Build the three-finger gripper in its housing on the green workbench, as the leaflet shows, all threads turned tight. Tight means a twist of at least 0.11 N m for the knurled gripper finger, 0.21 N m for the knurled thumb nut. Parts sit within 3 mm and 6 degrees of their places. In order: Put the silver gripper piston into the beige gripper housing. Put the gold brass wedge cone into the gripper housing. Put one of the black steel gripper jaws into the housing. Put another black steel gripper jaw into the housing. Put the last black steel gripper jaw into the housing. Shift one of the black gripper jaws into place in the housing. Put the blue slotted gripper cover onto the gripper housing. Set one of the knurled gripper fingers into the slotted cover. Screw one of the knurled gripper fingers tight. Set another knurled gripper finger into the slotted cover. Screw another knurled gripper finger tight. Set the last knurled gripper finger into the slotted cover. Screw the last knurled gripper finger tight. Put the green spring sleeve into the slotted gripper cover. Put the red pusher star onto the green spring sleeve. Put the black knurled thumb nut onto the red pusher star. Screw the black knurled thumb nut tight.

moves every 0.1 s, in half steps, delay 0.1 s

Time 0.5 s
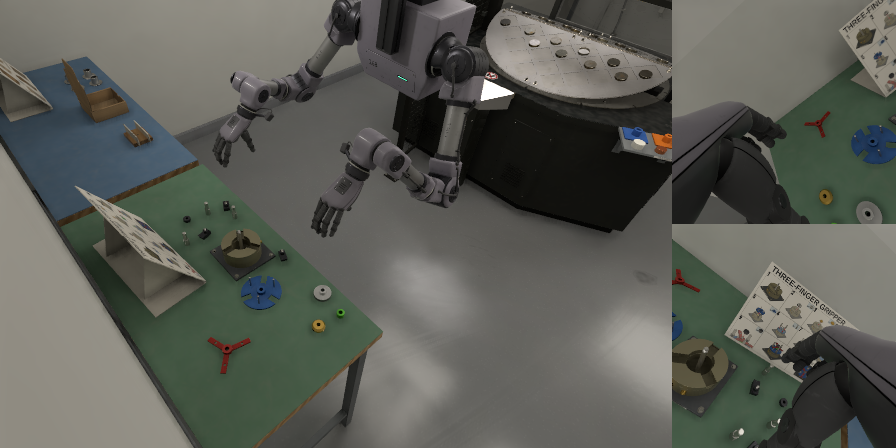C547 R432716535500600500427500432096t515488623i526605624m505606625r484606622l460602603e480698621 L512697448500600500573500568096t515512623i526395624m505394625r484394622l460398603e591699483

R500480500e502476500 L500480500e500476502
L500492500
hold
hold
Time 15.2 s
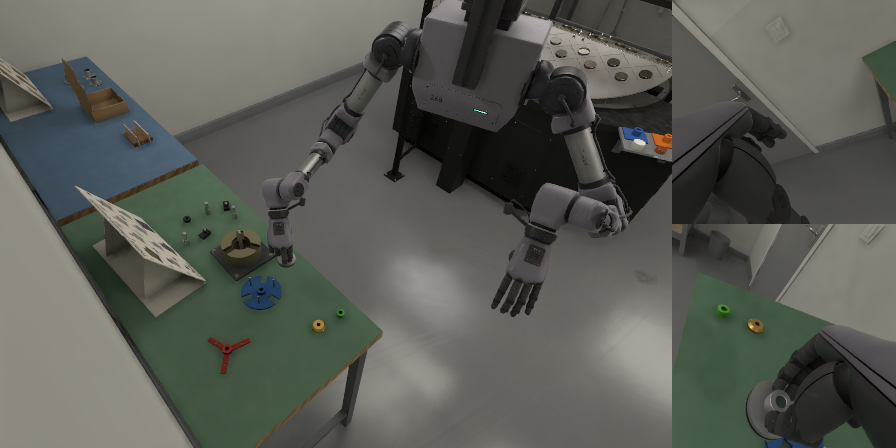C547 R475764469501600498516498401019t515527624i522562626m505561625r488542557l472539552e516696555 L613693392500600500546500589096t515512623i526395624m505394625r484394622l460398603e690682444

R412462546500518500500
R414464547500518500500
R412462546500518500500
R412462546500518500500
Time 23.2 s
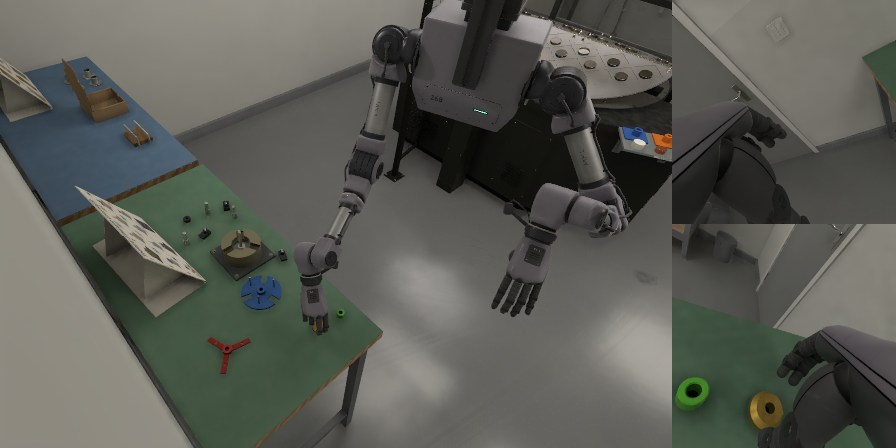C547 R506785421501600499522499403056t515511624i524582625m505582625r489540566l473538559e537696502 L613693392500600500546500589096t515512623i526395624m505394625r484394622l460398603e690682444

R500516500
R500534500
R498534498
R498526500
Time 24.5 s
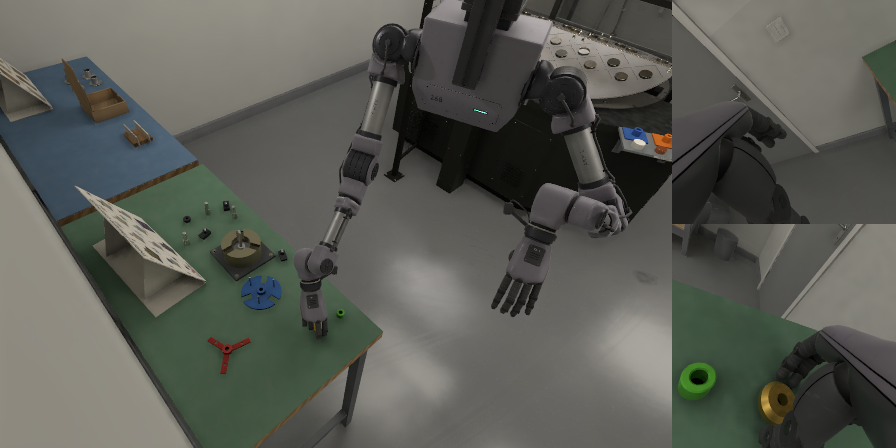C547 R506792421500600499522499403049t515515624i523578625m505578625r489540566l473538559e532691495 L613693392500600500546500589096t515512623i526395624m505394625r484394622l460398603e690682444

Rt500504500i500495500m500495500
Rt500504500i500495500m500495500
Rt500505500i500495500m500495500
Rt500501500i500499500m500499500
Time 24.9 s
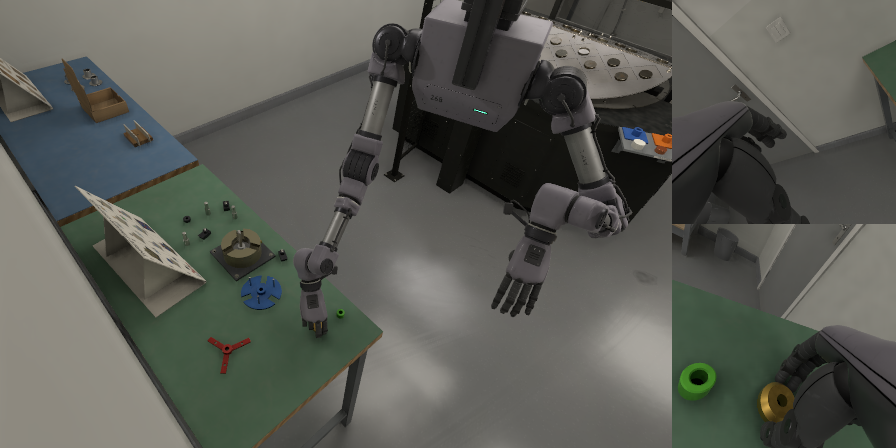C547 R506792421501600499522499403040t515517625i523573626m505572625r489540566l473538559e532691495 L613693392500600500546500589096t515512623i526395624m505394625r484394622l460398603e690682444

Rt501507499i500498499m500498499
Rt501512498i500496499m500496498r500500497l500500497
Rt501516497i499493499m500494498
R500496500r500500497
R500476500t501516497i499492498m500492498r500500497l500500498
R493454505t501515497l500500498
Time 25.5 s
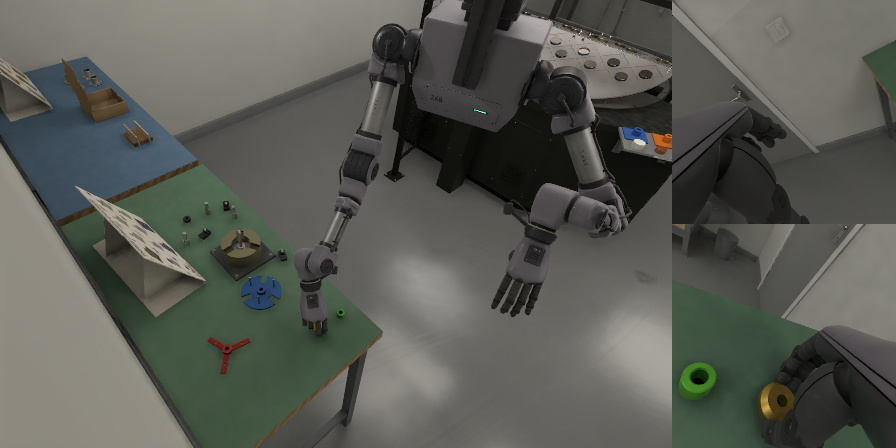C547 R506792421501600499522499403038t515519624i523572626m505572625r489540563l473538556e532692495 L613693392500600500546500589096t515512623i526395624m505394625r484394622l460398603e690682444

R475446523500504500500r500500497l500500498
R455446543500506500500r500501497l500501498
R439456560500508500500
R430468567500510500500r500501498l500501498
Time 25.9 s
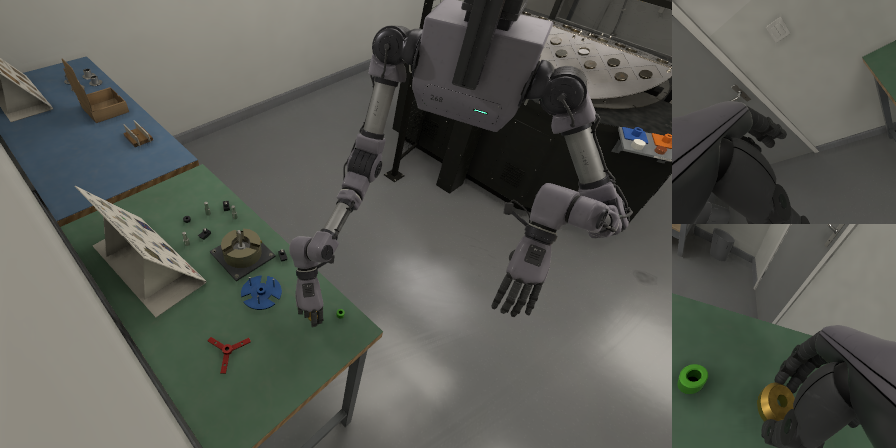C547 R501781426500600499520499402037t515519624i523571625m505571625r489540559l473538554e536698508 L613693392500600500546500589096t515512623i526395624m505394625r484394622l460398603e690682444

R426472570500510500500
R425472572500510500500r500501498l500501498
R425472572500510500500
R428472570500510500500
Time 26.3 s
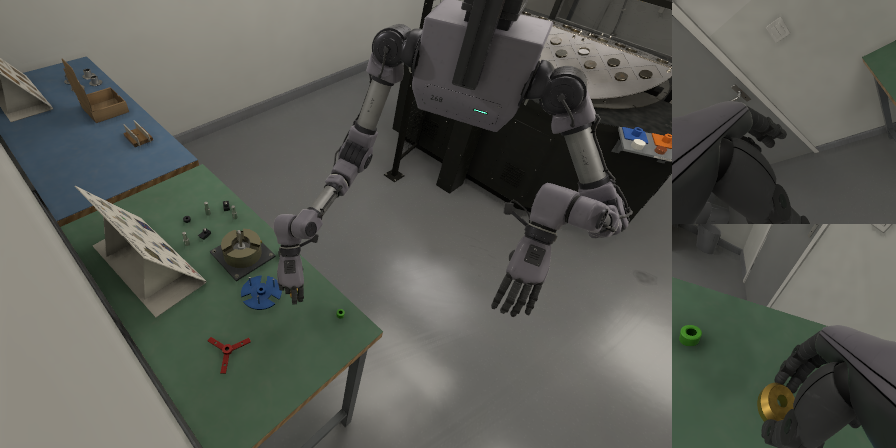C547 R485774441500600499512499401037t515519624i523571625m505571625r488541557l472539552e529701524 L613693392500600500546500589096t515512623i526395624m505394625r484394622l460398603e690682444

R428470570500510500500
R426472570500510500500
R426472570500510498500
R425470572500510500500
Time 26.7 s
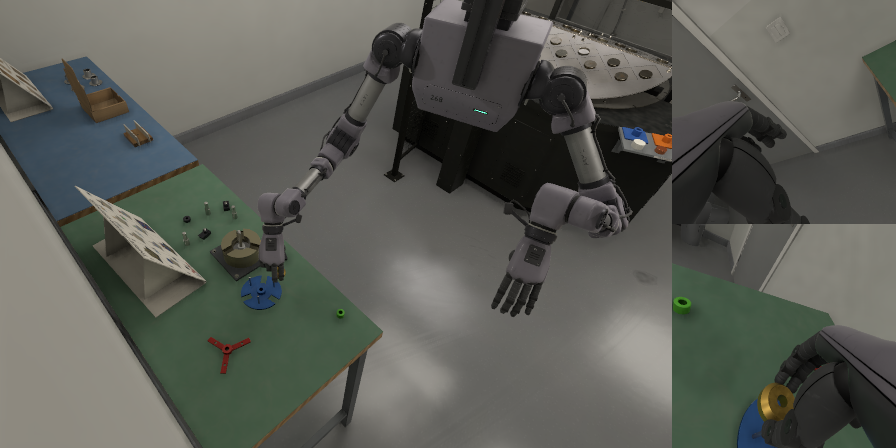C547 R470768457500600499505499400037t515519624i523571625m505571625r488542556l472540551e518699539 L613693392500600500546500589096t515512623i526395624m505394625r484394622l460398603e690682444

R428472570500510500500
R430472571500510500500
R426470570500510500500
R428472570500510500500
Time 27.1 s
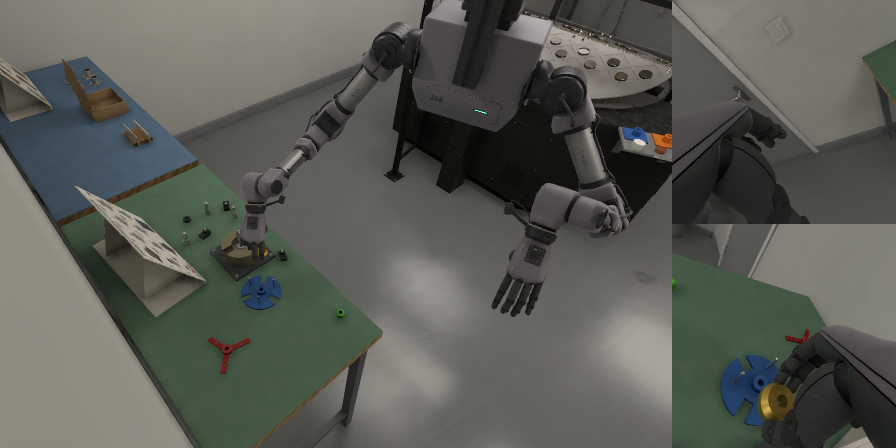C547 R454762472500600499497499400037t515519624i523571625m505571625r488542556l472540551e506691553 L613693392500600500546500589096t515512623i526395624m505394625r484394622l460398603e690682444

R427472572500510500500
R430474569500510500500
R448490550500508500500
R468508531
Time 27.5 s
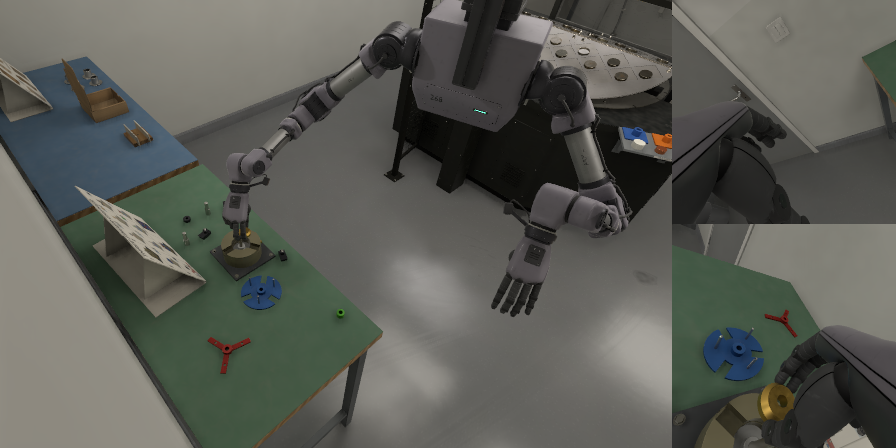C547 R439756487500600499490499401037t514519624i523571625m505571625r488542556l472540551e495680563 L613693392500600500546500589096t515512623i526395624m505394625r484394622l460398603e690682444

R486510515500502500500
hold
hold
hold
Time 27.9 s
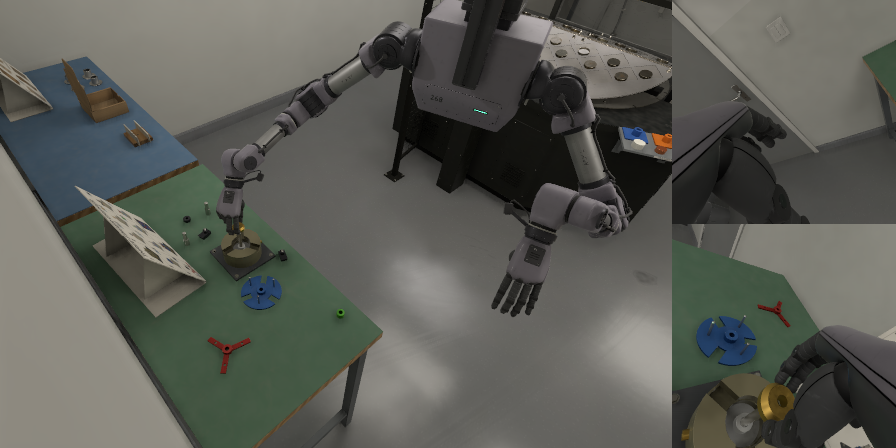C547 R434757492500600499488499401037t514519624i523571625m505571625r488542556l472540551e493678563 L613693392500600500546500589096t515512623i526395624m505394625r484394622l460398603e690682444

hold
hold
R500506498502500500500
R502516496
R502520498
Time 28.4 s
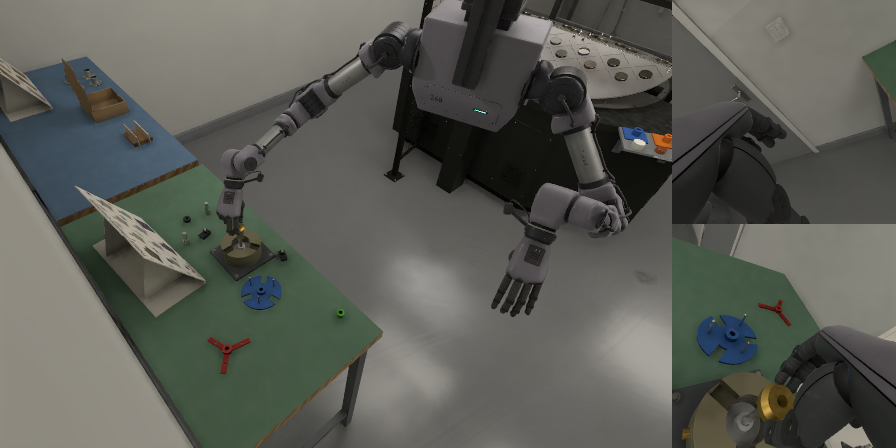C547 R434758492500600500488500401037t514519624i523571625m505571625r488542556l472540551e494679563 L613693392500600500546500589096t515512623i526395624m505394625r484394622l460398603e690682444

R500524500
R500532500
R500542500
R500550500
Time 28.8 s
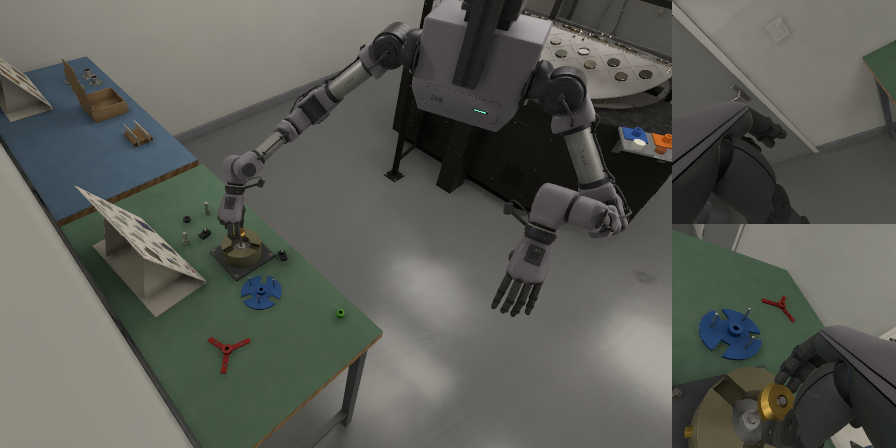C547 R435765491500600500488500401037t514519624i523571625m505571625r488542556l472540551e495682559 L613693392500600500546500589096t515512623i526395624m505394625r484394622l460398603e690682444

R500548500
R500538500
R500526500
R500514500t503515497r500501500
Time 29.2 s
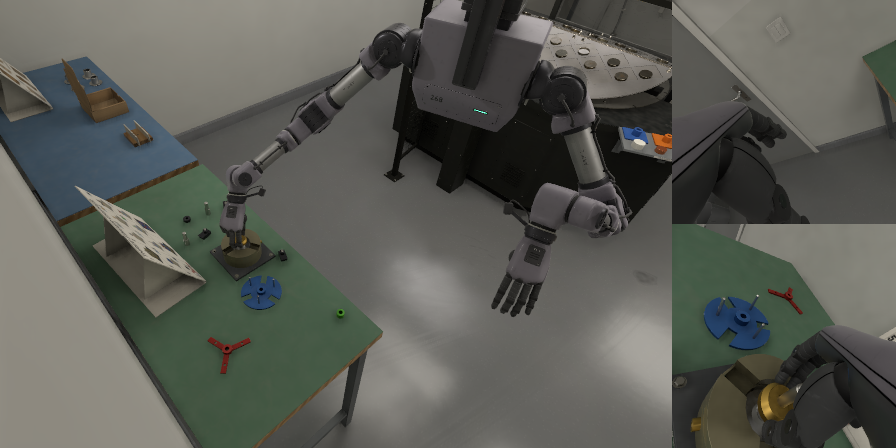C547 R435774491500600500488500401037t514519624i523571625m505571625r488542556l472540551e496685550 L613693392500600500546500589096t515512623i526395624m505394625r484394622l460398603e690682444

hold
hold
hold
hold
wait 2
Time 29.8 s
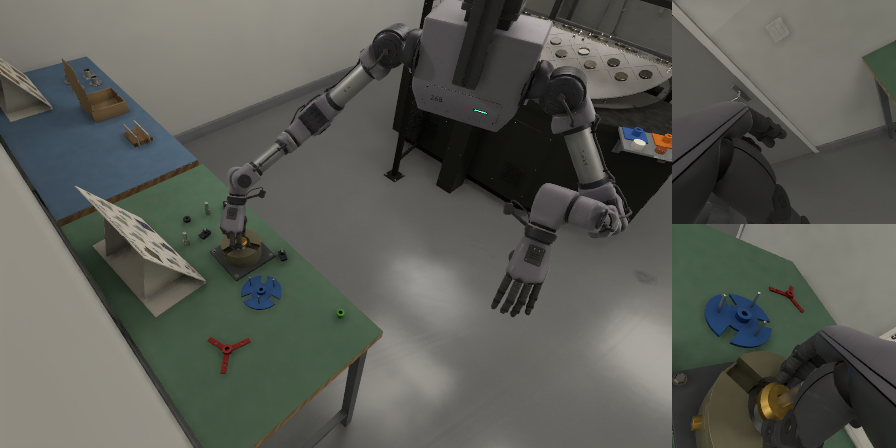C547 R435775491500600500488500401037t515519624i523571625m505571625r488543556l472540551e496685548 L613693392500600500546500589096t515512623i526395624m505394625r484394622l460398603e690682444

R502500500
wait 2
Rt500508499i500496500m500496499
Rt501500500i500499500m500499500
Rt500499500i500501500m500501500
hold
R502502502t500499500i500501500m500501500
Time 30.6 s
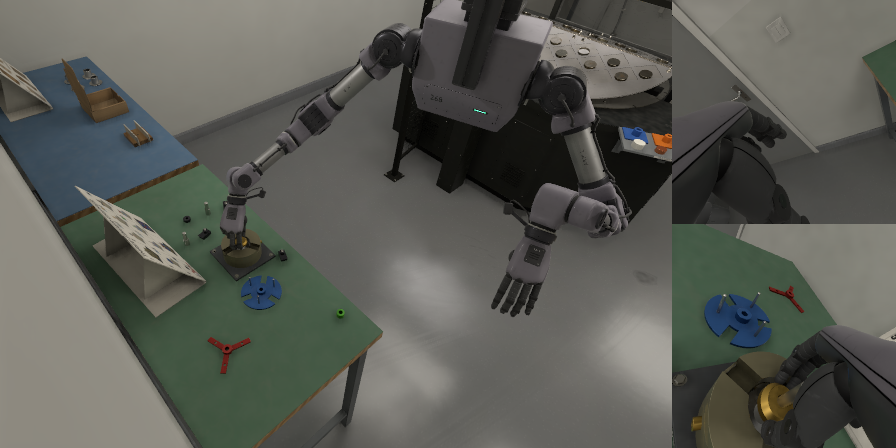C547 R435775491500600500488500401039t515518624i523572625m505572626r488543556l472540551e496685548 L613693392500600500546500589096t515512623i526395624m505394625r484394622l460398603e690682444

Rt501498500i500502500m500501500
Rt501494500i500505500m500504500
Rt501493500
Rt501492500i501506500
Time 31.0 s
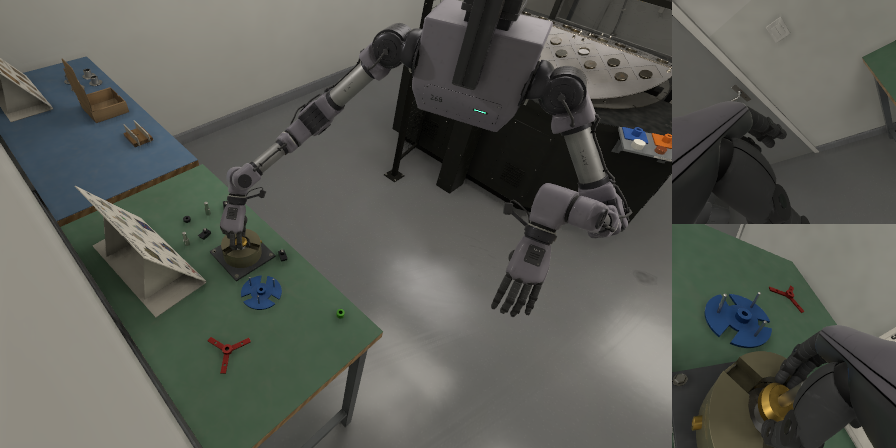C547 R435775491500600500488500401040t515519624i523573625m505575626r488543556l472540551e496685548 L613693392500600500546500589096t515512623i526395624m505394625r484394622l460398603e690682444

Rt500491501
Ri501506500m500501500
Rt500490501
R502490502t500490500i500504500
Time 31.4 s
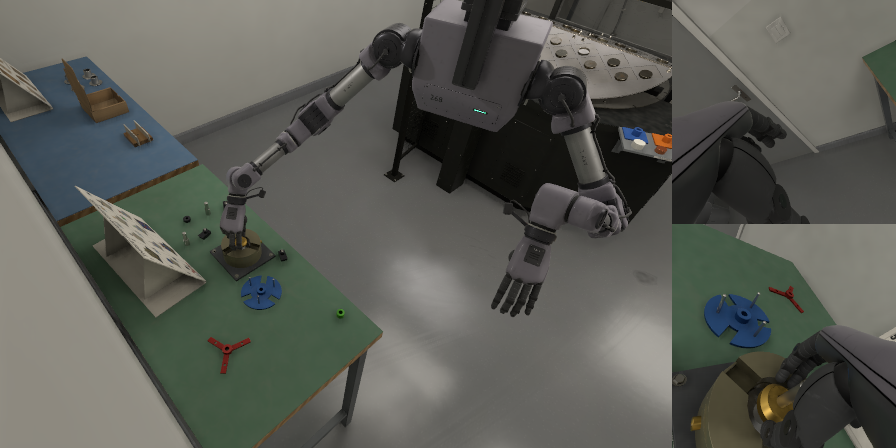C547 R435775491500600500488500401044t515517624i523577625m505576625r488543556l472540551e496685548 L613693392500600500546500589096t515512623i526395624m505394625r484394622l460398603e690682444

R502466504t501490500i500499500
R500446502t500499500m500502500r500499503l500499502
R498436500t500506500r500499505l500499504
R506438501500506500500m500501500r500499505l500499504
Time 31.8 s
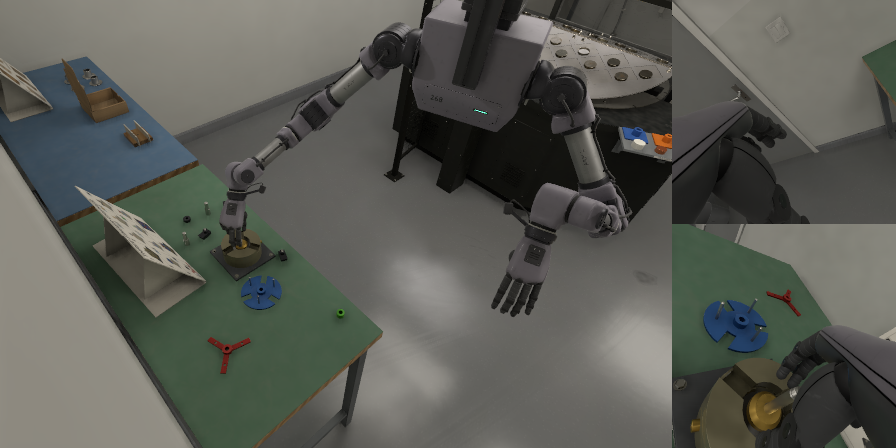C547 R435769492500600500488500401055t516508624i523579625m505577625r488543557l472539551e496684555 L613693392500600500546500589096t515512623i526395624m505394625r484394622l460398603e690682444

R520450502500518498500r500499505l500499505
R542480501498536498500r500499505l500499504
R564520499498554500500t499501500r500499504l500499503
R580546501498566500500l500500502
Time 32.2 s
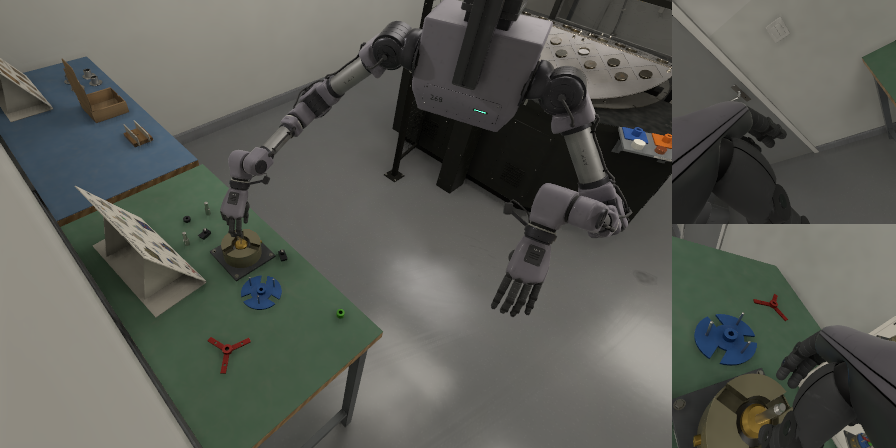C547 R439759492500600500474500403049t516514624i523579625m505579625r489541564l473538558e498681568 L613693392500600500546500589096t515512623i526395624m505394625r484394622l460398603e690682444

R585552500498570502500t500501500l500500501
R583552499498574504500
R587554500498574504500
R586558502500572502500
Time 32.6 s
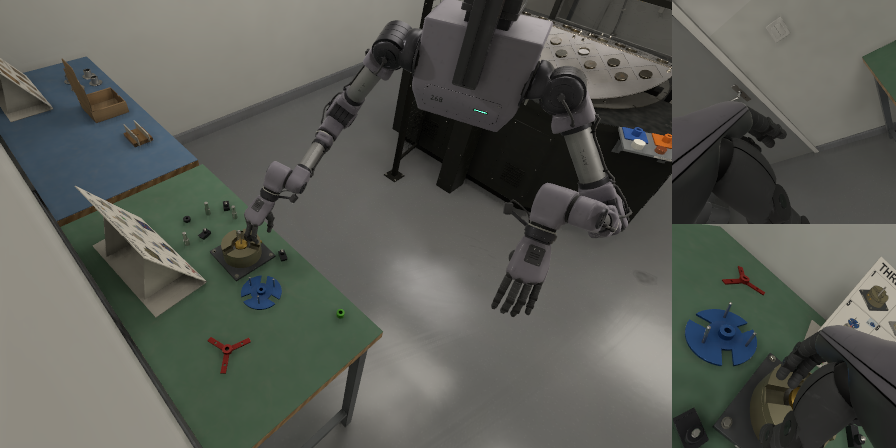C547 R456768492500600499430499429048t515515624i523578625m505579625r489540566l473538559e522694569 L613693392500600500546500589096t515512623i526395624m505394625r484394622l460398603e690682444

R566556501500556502500
R538546498500534502500
R516528498500516500500
R506510499
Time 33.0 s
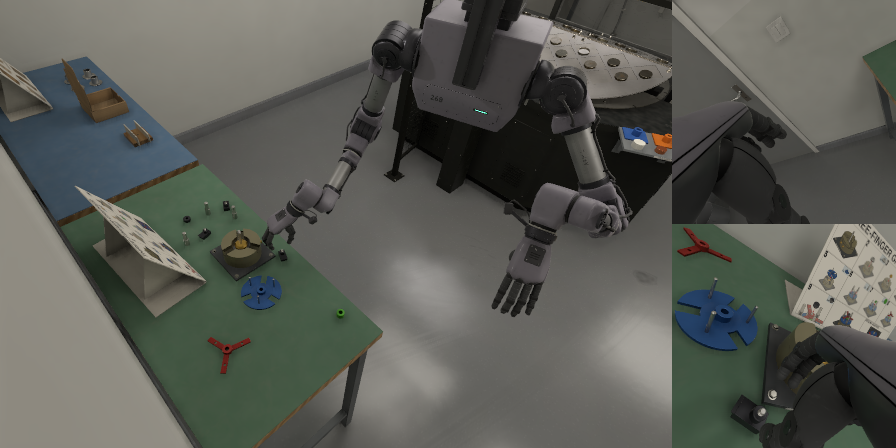C547 R470779492498600499407497463048t515515624i523578625m505579625r489540566l473538559e541701561 L613693392500600500546500589096t515512623i526395624m505394625r484394622l460398603e690682444

hold
R500500502502500500500
R500500500
hold
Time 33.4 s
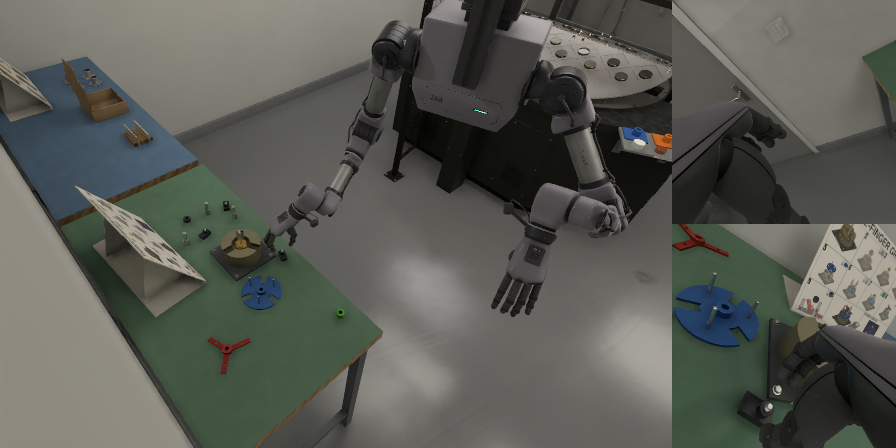C547 R470780492498600499407498465048t515515624i523578625m505579625r489540566l473538559e541701560 L613693392500600500546500589096t515512623i526395624m505394625r484394622l460398603e690682444

hold
R500502500
R500512500t500504500i500497501m500496500
R500522500t500505500i500496501m500495500
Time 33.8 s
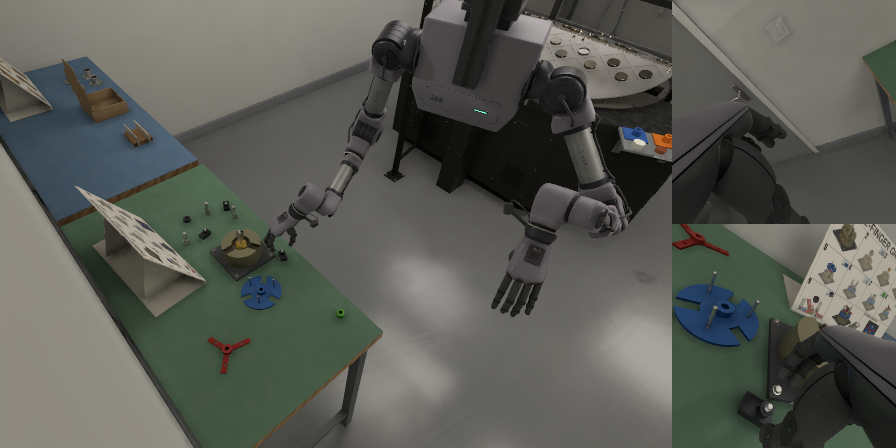C547 R470781492498600499407498464048t515515624i523578625m505578625r489540566l473538559e541701560 L613693392500600500546500589096t515512623i526395624m505394625r484394622l460398603e690682444

R500524500i500495500m500495500
R500524498t500504500i499494500m500495500
R500522500t500504500m500496500
R500516500t500504500
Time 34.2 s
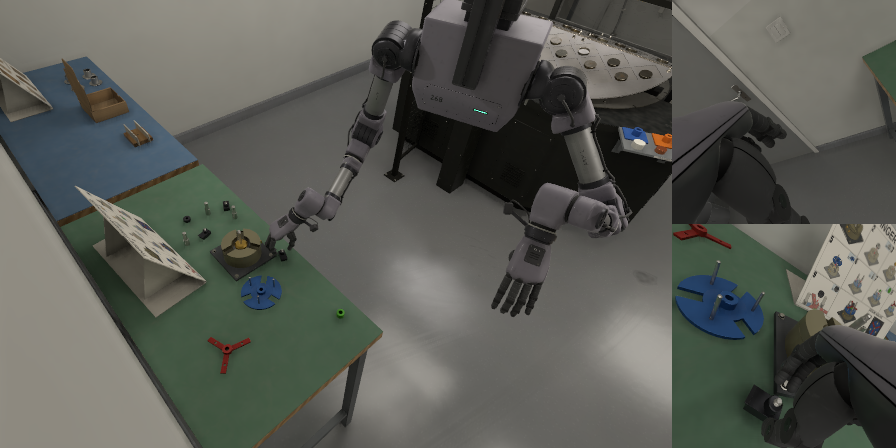C547 R470786492498600499407498464036t515521624i523572626m505572625r489540566l473538559e541702557 L613693392500600500546500589096t515512623i526395624m505394625r484394622l460398603e690682444

R500508500t500504499i500498499m500498499
Rt499500500i500499500m500499500
R500500500t499500500
Rt500499500m500501500
Rt500501500i500498500m500499500
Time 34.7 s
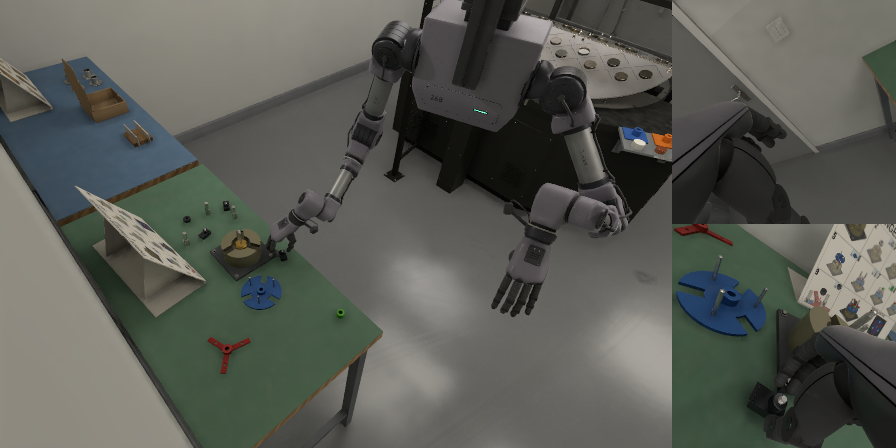C547 R470788492498600499407498464031t515524624i522570626m505569625r489540566l473538559e541702556 L613693392500600500546500589096t515512623i526395624m505394625r484394622l460398603e690682444

Rt500504500i499495500m500495500
Ri499494499m500496500
Rt500504500i499494500m500495500
Rt500504500i500495500m500495500
Ri500496500
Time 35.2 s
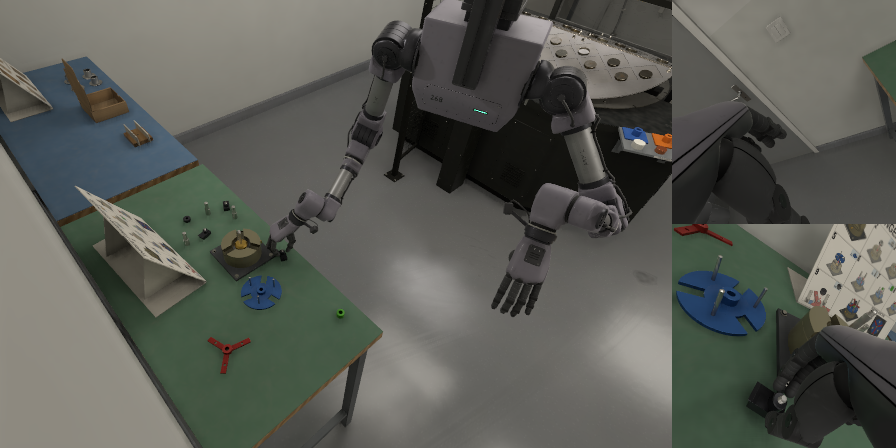C547 R470788492498600499407498464021t515528624i522563625m505565625r489540566l473538559e541702556 L613693392500600500546500589096t515512623i526395624m505394625r484394622l460398603e690682444

Rt500504500i499494500m500495500
Rt500504500i500496500m500495500
Rt500501500i500500499m500495500
Rt500499500m500497500
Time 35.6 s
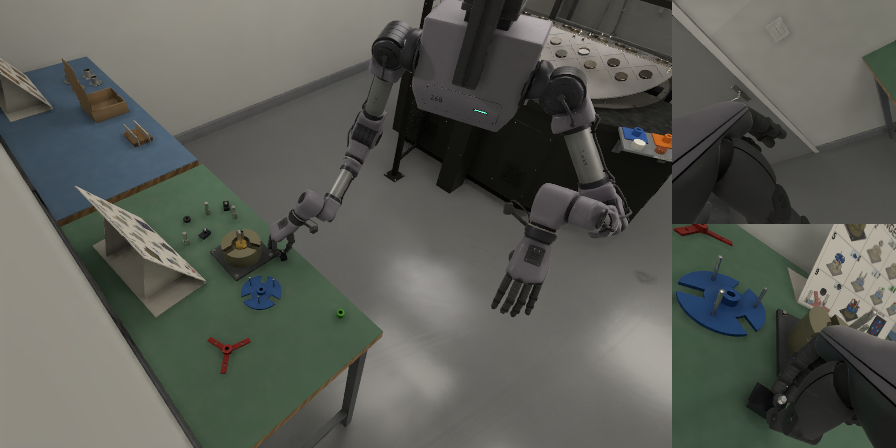C547 R470788492498600499407498464013t515531624i522559626m505559625r489540566l473538559e541702556 L613693392500600500546500589096t515512623i526395624m505394625r484394622l460398603e690682444

Rt501508498i499493498m500497498r500500499
Rt502515496i499489498m500495497r500500497l500500497
R502498500t502516495m500495497
R500480500t502516495i499490497r500500497
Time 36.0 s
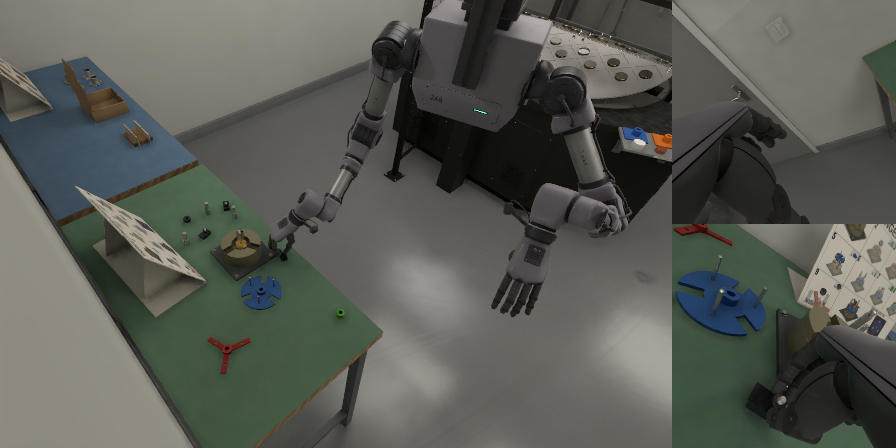C547 R470788492498600499407498464011t515532624i521558626m505557625r489540565l473538559e541702556 L613693392500600500546500589096t515512623i526395624m505394625r484394622l460398603e690682444

R500458500r500500497l500500498
R498438500l500500498
R500424500r500500497l500500498
R500422500t502517494i499488495m500494497l500501498
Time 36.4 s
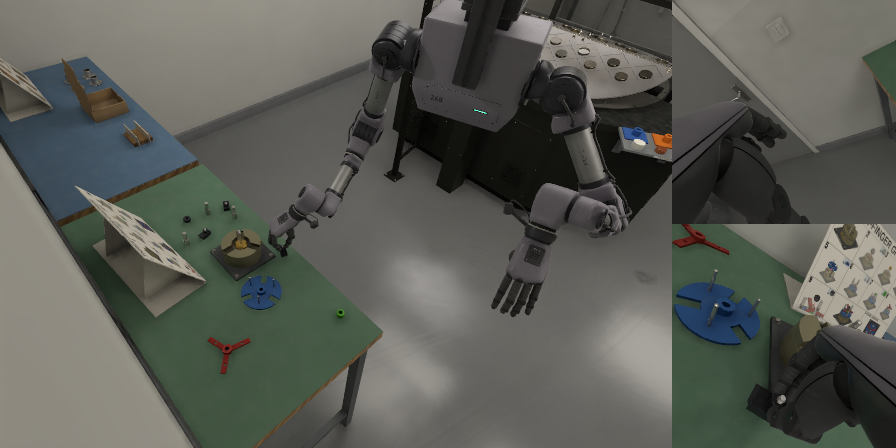C547 R470780492498600499407498465010t515532624i521559626m505557625r489540561l473538555e541701560 L613693392500600500546500589096t515512623i526395624m505394625r484394622l460398603e690682444

R500422498t502519493i499487495m500493496r500501497l500501498
R498424498t502521492i499486495m500492496l500501498
R498426500500498500500r500501498l500501498
R498438500t503520493r500501499
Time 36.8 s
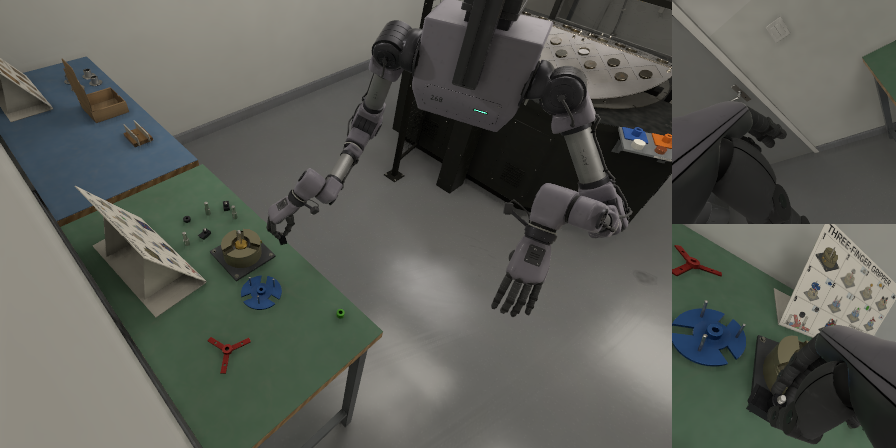C547 R470763492498600499407498465009t514533624i521558626m505556624r488541557l473539553e540699567 L613693392500600500546500589096t515512623i526395624m505394625r484394622l460398603e690682444

R500452500r500501499l500501499
R500474500
R500490500
hold
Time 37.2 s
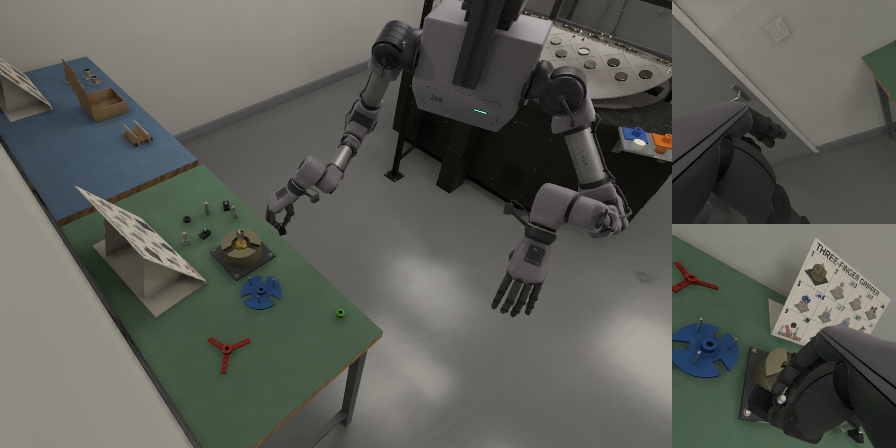C547 R470753492498600499407498464009t514533624i521558626m505556624r488542556l472540551e538697571 L613693392500600500546500589096t515512623i526395624m505394625r484394622l460398603e690682444

hold
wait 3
R498498498
hold
R498500500
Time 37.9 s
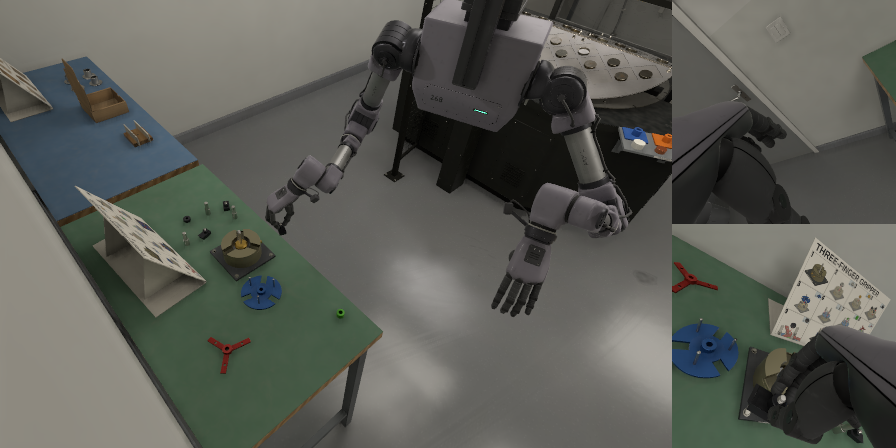C547 R470752492498600499407498464009t514533624i521558626m505556624r488542556l472540551e538697570 L613693392500600500546500589096t515512623i526395624m505394625r484394622l460398603e690682444

hold
hold
B502497498
B509489492
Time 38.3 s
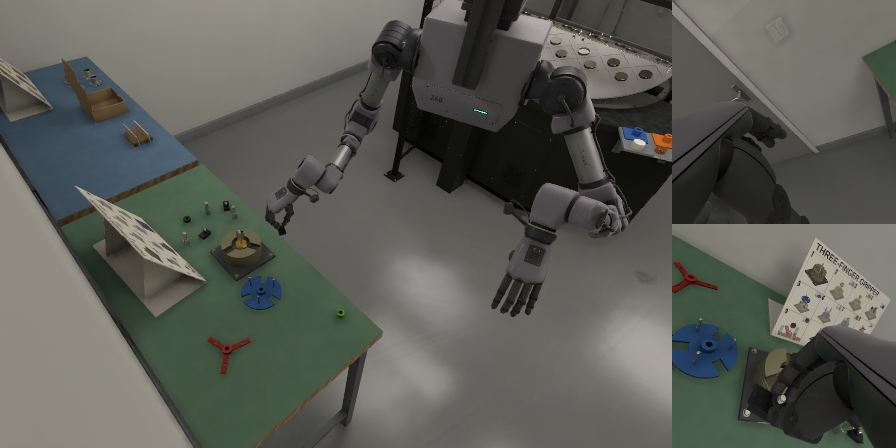C547 R470753492498600499407498464009t514533624i521558626m505556624r488542556l472540551e538697570 L613693392500600500546500589096t515512623i526395624m505394625r484394622l460398603e690682444

B519477484
B528466477
B533460472
Rm500493497r500501500 B536456469
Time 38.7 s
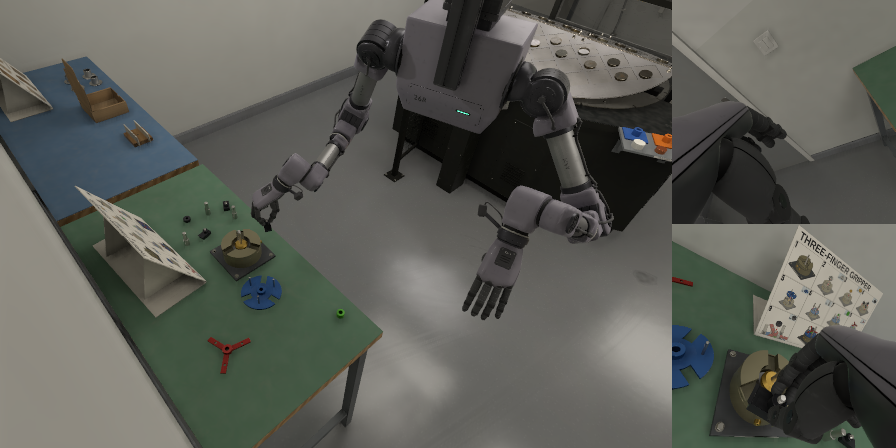C547 R455752496498600499405497469009t514533624i521558626m505556624r488542556l472540551e529697571 L592693389500600500551500586096t515512623i526395624m505394625r484394622l460398603e675682438

B537455469
B534458471
B529465475
B521475482
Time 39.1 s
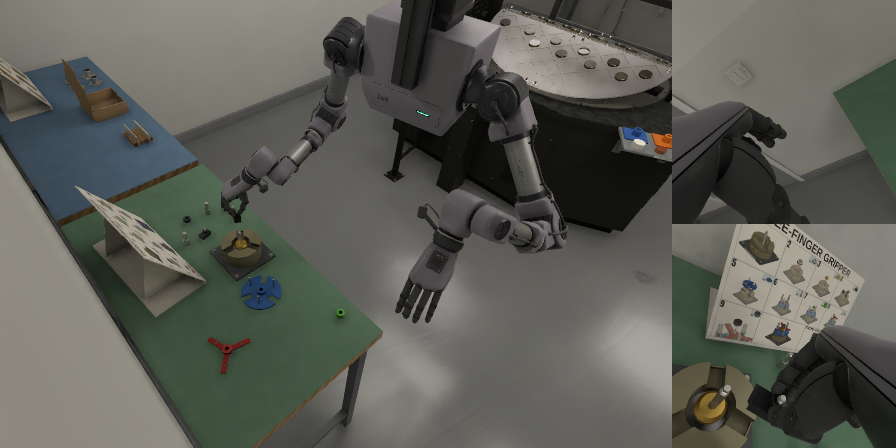C547 R429752505498600499403497478009t514533624i521558626m505556625r488543556l472540551e509697573 L555693386500600500559500581096t515512623i526395624m505394625r484394622l460398603e643682427

B512486490
hold
hold
hold
